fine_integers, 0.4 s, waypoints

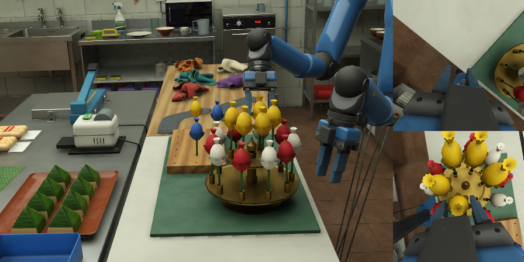R 463 176 269, 3 47 -88, 100 0 3, 54. L 333 502 218, 21 12 -97, 50 -87 0, 38. Base. Camera 605 1625 738, 3 -94 -34, -100 -2 -4
46290,17571,26862,-19487,-19722,-5194,5423,33308,50204,21779,-29539,-7887,-3666,3754,0,0,0

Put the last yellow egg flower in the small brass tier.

46801,16311,31318,-19675,-19571,-5224,5428,33316,50211,21780,-29538,-7885,-3668,3754,12,15,2
